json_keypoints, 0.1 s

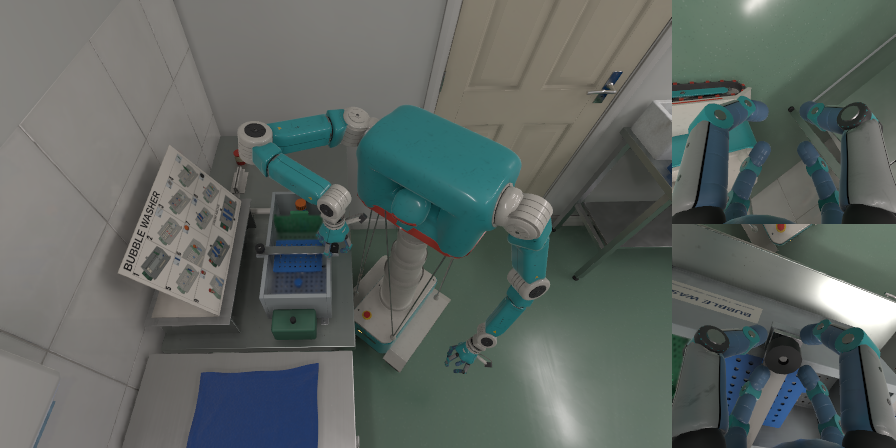R 328 -116 982, 1 -2 -100, 96 26 1, 41, tips 0 -27 123, 27 0 123, 0 27 123, -27 0 123. L 176 372 413, 46 -15 -88, 57 80 16, 40, tips 0 27 123, 26 0 123, 0 -26 123, -26 0 123. Base. Camera 754 269 1883, -44 -39 -81, -65 76 -1
{"right": {"points": [326.8, -114.1, 1102.4, 298.9, -123.9, 982.1, 357.6, -107.9, 982.6], "thumb": [0.0, -27.4, 122.8], "index": [27.0, 0.0, 123.0], "middle": [0.0, 26.8, 123.2], "ring": [-27.0, 0.0, 123.1]}, "left": {"points": [121.4, 389.4, 518.2, 193.1, 395.8, 417.6, 159.0, 347.8, 408.0], "thumb": [0.0, 26.6, 123.2], "index": [26.4, 0.0, 122.8], "middle": [0.0, -26.4, 122.9], "ring": [-26.4, 0.0, 122.9]}, "base": [0.0, 0.0, 0.000]}

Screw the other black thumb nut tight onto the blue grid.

{"right": {"points": [327.2, -113.8, 1102.2, 305.6, -136.2, 982.3, 350.2, -94.2, 982.1], "thumb": [0.0, -27.8, 122.8], "index": [26.9, 0.0, 123.1], "middle": [0.0, 27.0, 123.3], "ring": [-27.4, 0.0, 123.2]}, "left": {"points": [120.8, 390.0, 518.4, 192.3, 396.3, 417.7, 158.3, 348.5, 408.1], "thumb": [0.0, 26.8, 122.6], "index": [26.7, 0.0, 122.9], "middle": [0.0, -26.7, 123.0], "ring": [-26.7, 0.0, 122.9]}}
